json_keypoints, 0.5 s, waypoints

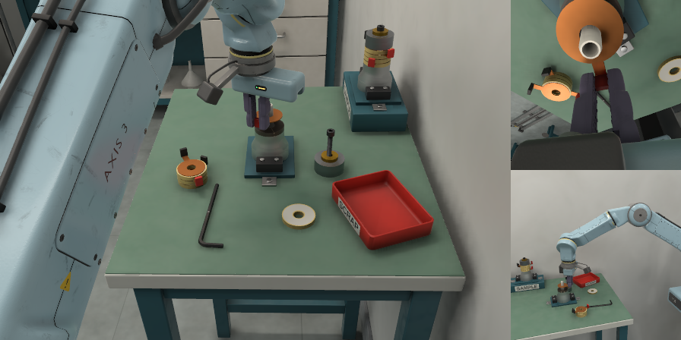R 687 -143 99, -1 0 -100, -42 -91 1, 11. Camera 7 -191 504, 80 6 -60, 5 -100 -4
{"arm": {"points": [687.8, -142.3, 219.3, 693.5, -129.0, 99.2, 680.6, -156.6, 99.4]}}

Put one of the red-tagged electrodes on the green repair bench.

{"arm": {"points": [668.1, -150.3, 252.3, 671.7, -141.6, 132.3, 663.4, -159.9, 132.4]}}
